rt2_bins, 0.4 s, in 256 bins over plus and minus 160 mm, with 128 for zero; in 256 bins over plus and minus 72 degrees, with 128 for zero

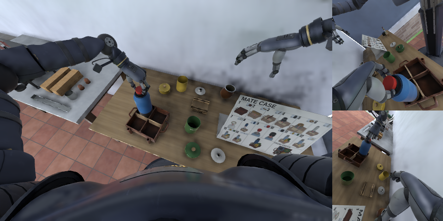R 455 -389 403, 0 0 -100, 65 76 0, 96, tips 15 -20 119, 22 113 120, 4 114 121, -12 115 117, -28 109 99. L 504 98 267, 0 0 -100, 46 89 0, 34, tips 15 -21 124, 24 -71 125, 6 -71 125, -10 -43 55, -22 -41 51. Base. Head -5 60. Camera 117 -5 705, 50 -4 -87, -9 -100 0

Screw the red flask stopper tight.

0 128 128 128 128 128 128 0 128 128 128 128 128 128 128 128 128 128 128 128 128 128 128 128 128 128 128 128 51 202 128 128 128 128 128 128 128 128 128 128 128 128 128 128 128 128 128 128 128 128
